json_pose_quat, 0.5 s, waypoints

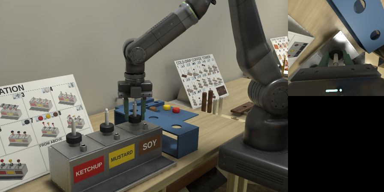R 395 299 148, 0 0 -100, -63 -78 0, 43. Base. Camera -300 997 503, 66 -70 -28, -73 -69 1
{"arm": {"position": [0.395, 0.299, 0.148], "rotation": [0.001, 0.942, -0.335, 0.000], "gripper": 0.043}, "base": [0.000, 0.000, 0.000]}

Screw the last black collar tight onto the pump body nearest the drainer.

{"arm": {"position": [0.394, 0.299, 0.146], "rotation": [0.002, 0.824, -0.566, 0.000], "gripper": 0.037}}
